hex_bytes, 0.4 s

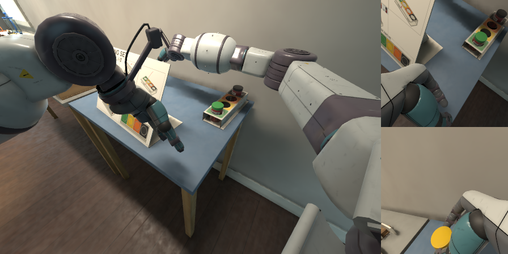R -191 272 884, -75 60 28, 34 -1 94, 28, tips 21 23 153, 22 88 155, 9 56 79. L -35 271 239, 59 72 -37, 23 -59 -77, 4, tips 21 -41 153, 24 -76 155, 9 -55 93. Base. Head -40 42. Camera 411, 0 67 74, 100 0 0

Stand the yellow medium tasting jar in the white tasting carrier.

58663E4BD91680A733E3D800800800800800800800800800800800800800800800F64800800800800800800800800800800800800800800
